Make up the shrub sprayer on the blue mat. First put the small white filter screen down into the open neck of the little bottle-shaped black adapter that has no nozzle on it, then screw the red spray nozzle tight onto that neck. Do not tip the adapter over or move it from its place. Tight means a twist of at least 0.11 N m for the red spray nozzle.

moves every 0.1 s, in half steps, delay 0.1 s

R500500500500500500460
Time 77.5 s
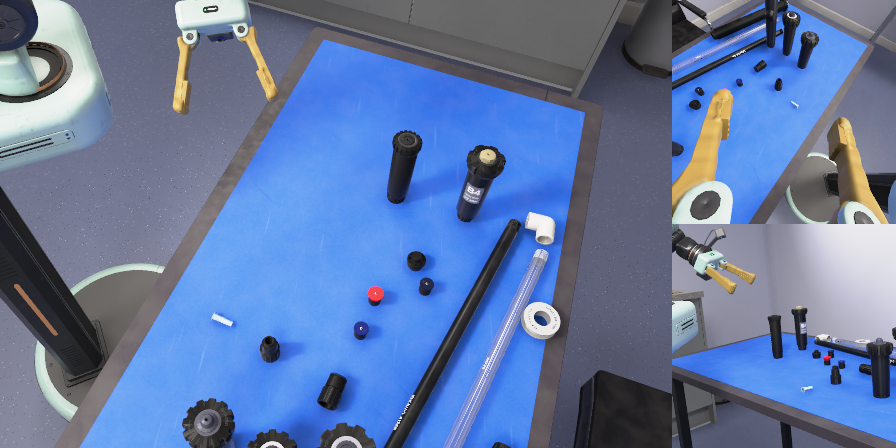C555 R470639390517557420401511487100e428569421

R501504496506492506460
R503512492513482516460
R503522477522468526500
R505532459532456533500
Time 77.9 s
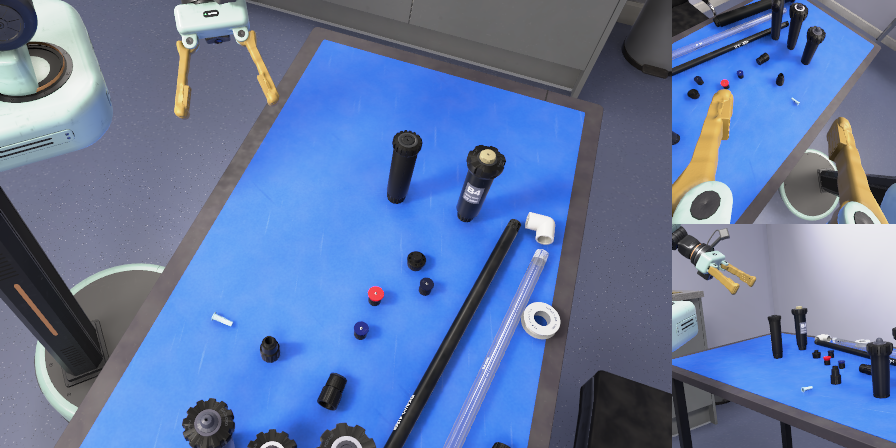C555 R470640389519563425402505479092e426568419

R504538438535452533460
R501540421532452527470
R494538411525454517500
R487536409520458509500
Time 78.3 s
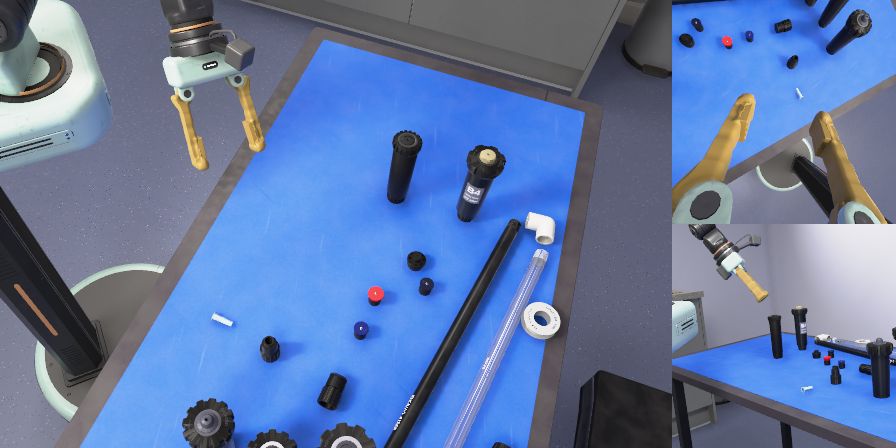C555 R471649375525583450415493447060e421564408

R481534409514458503500
R478532412507458499500
R477528428503462494500
R481520449499468493500
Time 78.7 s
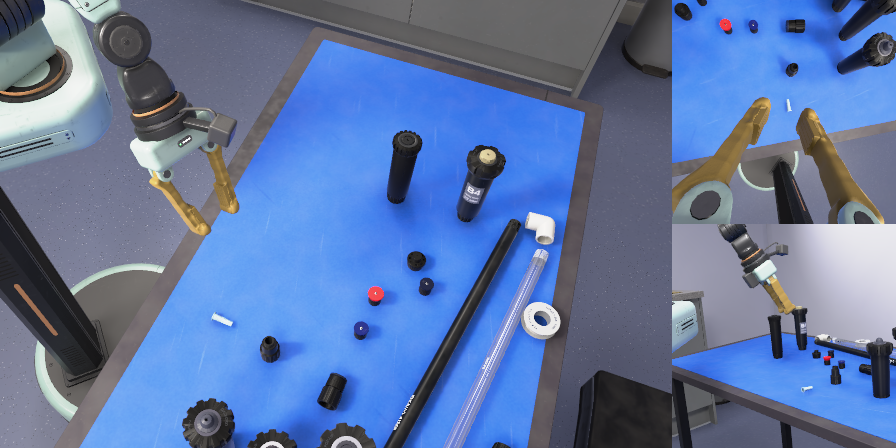C555 R467656357536587467435498424030e419565396

R486514460496474490500
R490514467494474489500
R490516473492472489500
R492514480493476490500
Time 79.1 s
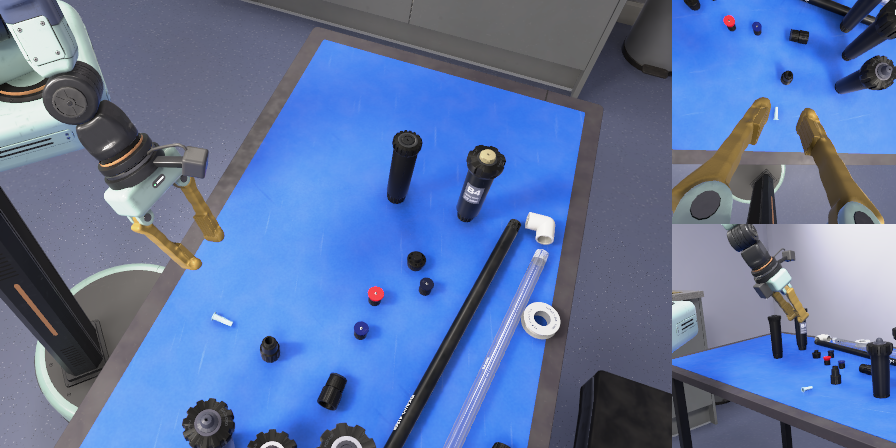C555 R464660349549584475453501412030e419568387

R496506490496488493500
R499500499499496499500
hold
hold
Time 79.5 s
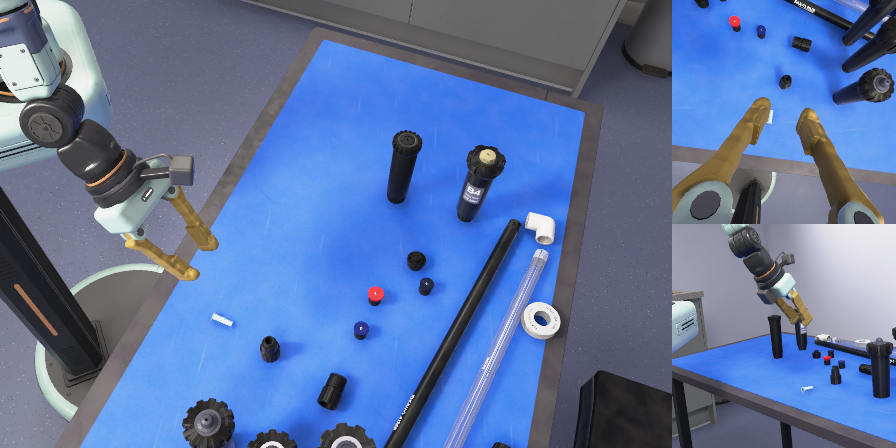C555 R463661347554581477460500408030e418569382

hold
R500508500e500508500
R500520500e500520500
R500534500e500534500
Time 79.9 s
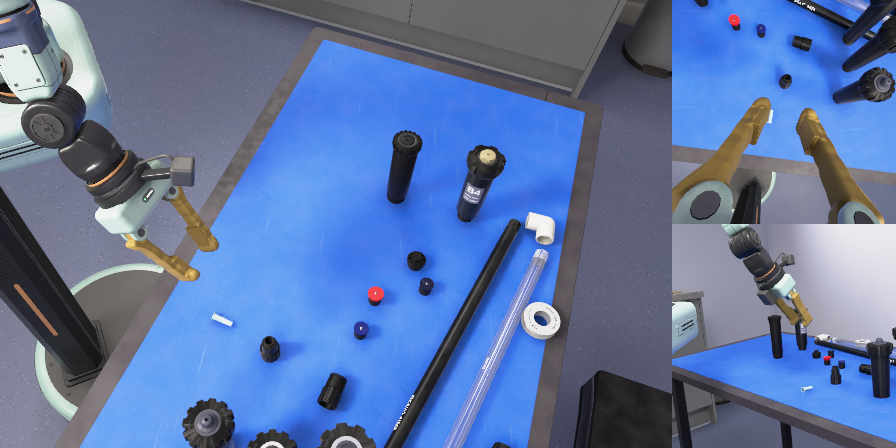C555 R464662347554581477460500408030e418570382

R500544500e503544497
R500556500e506550492
R500552500e503548494
R500548500e501546499
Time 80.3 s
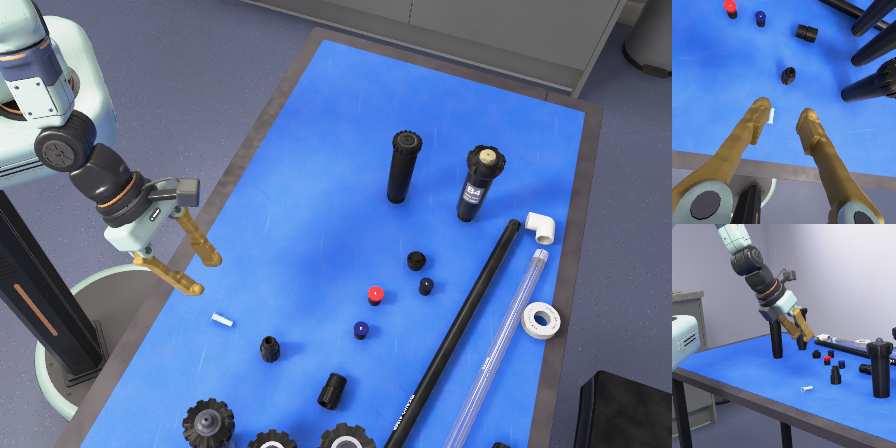C555 R464672347554581477460500408030e418578381

R500542500e499542501
R500540500e499542501
R500542500e500542500
R500544500e500542500
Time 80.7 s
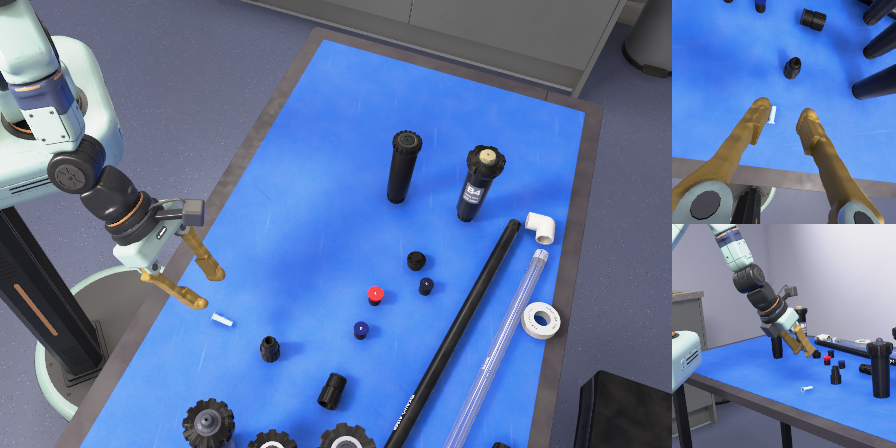C555 R464681347554581477460500408030e418588381

R500544500e500542500
R500542500e499542501
R500536500e497540506
R500526500e494532511
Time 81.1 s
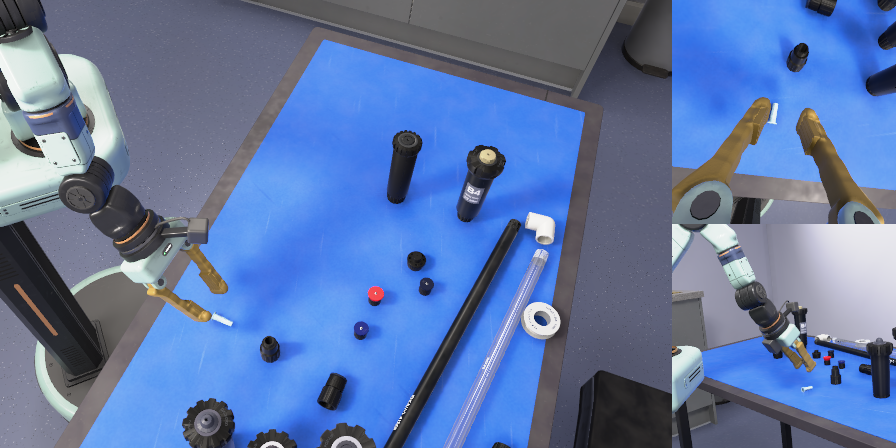C555 R464691347554581477460500408030e419597381

hold
hold
R500500500
hold
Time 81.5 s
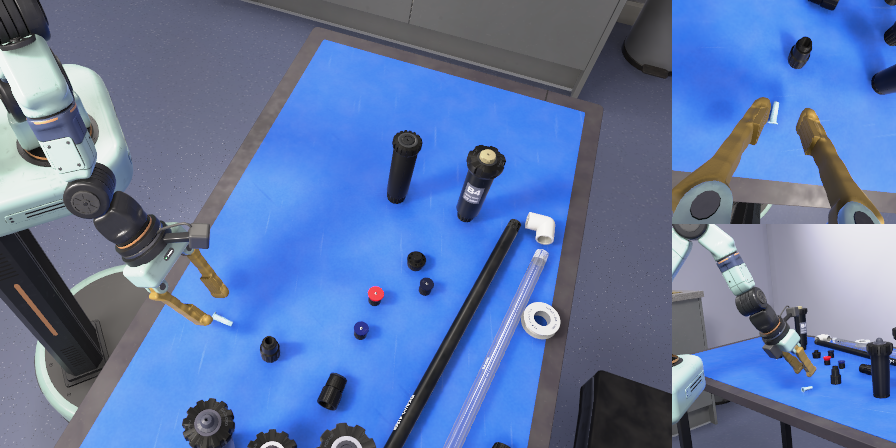C555 R464693347554581477460500408030e418601383

R500502500
hold
R501506501
R503518503500498500500
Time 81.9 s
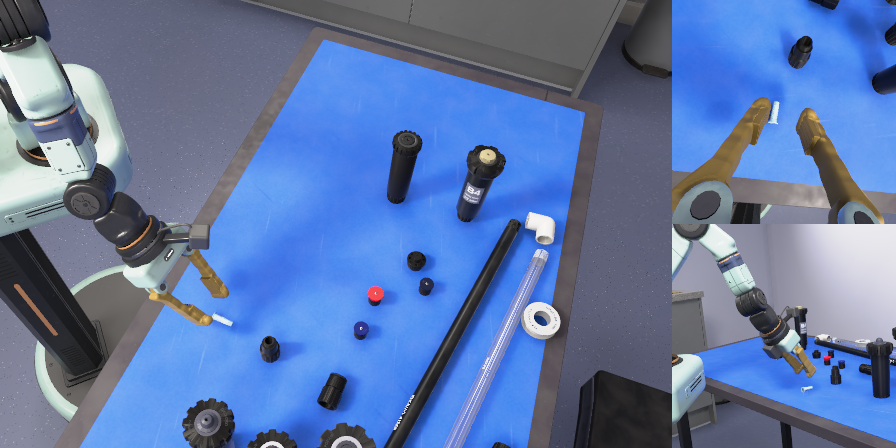C555 R464693347554581477460500408030e418601382

R503530506
R504540507500498500500
R504540507500498500500
R503532503
